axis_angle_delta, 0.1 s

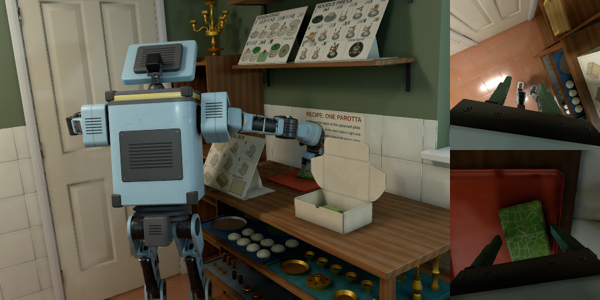R 452 -654 32, 14 18 -97, 78 -62 0, 100. L 334 168 207, 25 0 -97, 0 -100 0, 55. Base. Camera -1717 -463 650, 97 11 -21, 10 -99 -7

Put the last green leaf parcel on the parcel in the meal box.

right position: 0.0 0.0 -0.6; gripper: 8.0
left position: 0.0 0.0 0.0
base: 0.0 0.0 0.0
